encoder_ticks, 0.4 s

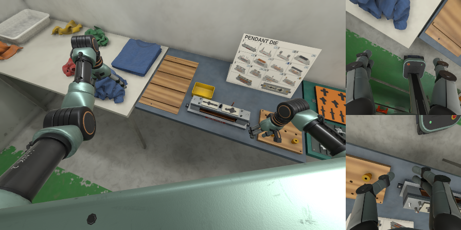R joints -19 56 103 54 -78 -71, 347 -465 115, 0 2 -100, 15 99 2, 37, tips 0 -28 146, 12 26 147, -12 27 147. L joints 51 0 48 0 -99 90, 657 237 219, 0 0 -100, 0 -100 0, 126, tips 0 75 145, 12 -74 147, -12 -74 147. Torso joints 863. Base. Camera 120 -11 807, 50 -7 -87, -14 -99 0
1835,2681,3215,2665,1156,1239,37,0,-28,146,12,26,147,-12,27,147,2630,2048,2595,2048,920,3072,126,0,75,145,12,-74,147,-12,-74,147,863,0,0,2048

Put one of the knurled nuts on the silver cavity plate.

1856,2696,3118,2691,1196,1527,37,0,-28,146,12,27,147,-12,27,147,2630,2048,2594,2048,920,3072,126,0,75,145,12,-74,147,-12,-74,147,863,0,0,2048
